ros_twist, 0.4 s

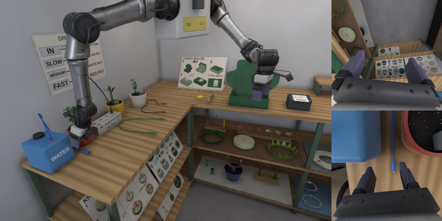R -72 -691 86, -37 -21 -91, -49 87 0, 56. L 478 -10 221, 0 0 -100, 0 -100 0, 94. Camera 755 -914 551, -66 63 -41, 71 70 -6

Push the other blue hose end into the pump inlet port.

right_twist: {linear: {x: -0.013, y: 0.001, z: -0.019}, angular: {x: 0.19, y: -0.34, z: -0.02}}
right_gripper: {position: 0.056}
left_twist: {linear: {x: 0.000, y: 0.000, z: 0.000}, angular: {x: 0.00, y: 0.00, z: 0.00}}
left_gripper: {position: 0.094}
